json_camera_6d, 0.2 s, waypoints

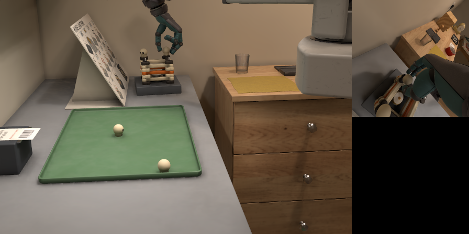R -35 -253 1686, -22 95 24, 94 13 33, 33, tips 15 23 122, 24 71 123, 7 71 123, -8 30 74, -18 31 67. Base. Camera 431, -2 -95 -31
{"arm": {"position": [-0.035, -0.253, 1.686], "rotation": [-0.276, -0.297, 0.914, 0.937, 0.130, 0.325], "gripper": 0.033, "thumb": [0.015, 0.023, 0.122], "index": [0.024, 0.071, 0.123], "middle": [0.007, 0.071, 0.123], "ring": [-0.008, 0.030, 0.074], "little": [-0.018, 0.031, 0.067]}, "base": [0.000, 0.000, 0.000]}

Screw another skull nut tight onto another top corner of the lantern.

{"arm": {"position": [-0.035, -0.254, 1.686], "rotation": [-0.727, -0.216, 0.651, 0.669, -0.012, 0.743], "gripper": 0.033, "thumb": [0.015, 0.023, 0.122], "index": [0.024, 0.071, 0.123], "middle": [0.007, 0.071, 0.123], "ring": [-0.009, 0.031, 0.076], "little": [-0.018, 0.032, 0.070]}, "base": [0.000, 0.000, 0.000]}
